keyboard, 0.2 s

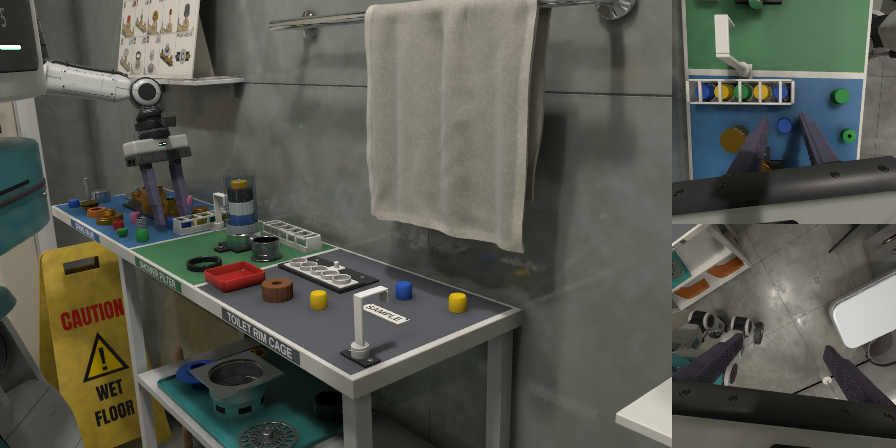R -256 39 372, 0 100 0, 1 0 -100, 128. L -356 328 1333, 14 98 -14, -68 0 -74, 48. Base. Camera 352, -1 26 97, 100 4 0

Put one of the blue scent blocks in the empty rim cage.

L> f1 x28
